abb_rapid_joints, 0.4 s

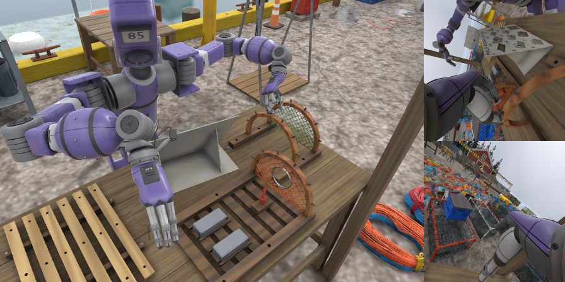R joints 139 49 -92 97 58 -80 64, 632 -243 385, 25 -10 -96, 93 -26 27, 96, tips 15 -12 123, 21 106 124, 4 106 125, -13 107 122. L joints 119 113 -85 105 134 -74 -113, 349 458 255, 55 1 -83, 0 100 1, 36, tips 15 -21 124, 24 -72 125, 6 -72 125, -10 -40 66. Torso joints 411. Base. Camera 1006 -425 962, -59 49 -64, 62 78 2
T_ROB_R: MoveAbsJ [139.3,48.9,-91.9,97.4,58.1,-79.9,64.3], vmax, fine, tool0;
T_ROB_R: g_MoveTo 96.0;
T_ROB_R: Set_thumb [15.1,-12.1,123.1];
T_ROB_R: Set_index [21.1,105.7,124.2];
T_ROB_R: Set_middle [4.0,106.4,125.3];
T_ROB_R: Set_ring [-12.5,106.7,121.6];
T_ROB_L: MoveAbsJ [119.5,112.9,-85.0,104.8,133.7,-73.8,-113.3], vmax, fine, tool0;
T_ROB_L: g_MoveTo 35.8;
T_ROB_L: Set_thumb [15.1,-21.4,124.1];
T_ROB_L: Set_index [24.2,-72.1,125.0];
T_ROB_L: Set_middle [6.5,-72.4,125.3];
T_ROB_L: Set_ring [-9.8,-40.1,66.2];
Set_torso [410.9];
Set_base [0.0,0.0,0.0];

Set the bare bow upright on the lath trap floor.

T_ROB_R: Set_thumb [14.9,-12.0,123.1];
T_ROB_R: Set_index [21.1,105.6,124.3];
T_ROB_R: Set_middle [3.9,106.3,125.3];
T_ROB_R: Set_ring [-12.6,106.7,121.6];
T_ROB_L: MoveAbsJ [119.0,113.5,-88.1,104.5,134.2,-71.9,-116.6], vmax, fine, tool0;
T_ROB_L: g_MoveTo 35.7;
T_ROB_L: Set_thumb [15.2,-21.0,124.1];
T_ROB_L: Set_index [24.2,-72.0,125.0];
T_ROB_L: Set_middle [6.4,-72.0,125.1];
T_ROB_L: Set_ring [-9.8,-40.0,65.7];
Set_base [0.0,0.2,0.0];
